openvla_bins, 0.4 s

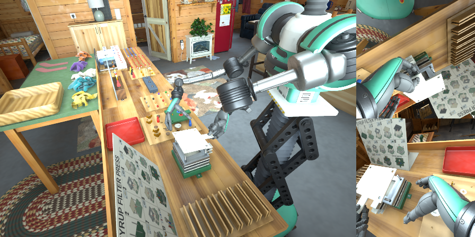R 10 24 1006, 50 86 -8, -86 49 -16, 96, tips 15 -12 123, 21 106 124, 4 106 125, -13 107 122, -28 104 102. L 147 75 893, -80 46 -39, -19 -81 -56, 0, tips 17 -44 120, 23 -57 124, 7 -56 123, -10 -43 56, -22 -42 51. Base. Camera 719, -5 -81 -58

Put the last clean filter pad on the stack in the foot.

128 128 128 128 128 128 255 128 128 128 128 128 128 128 128 128 128 128 128 128 128 128 127 132 132 138 137 112 1 128 128 128 128 128 128 128 128 128 128 128 128 128 128 128 128 128 128
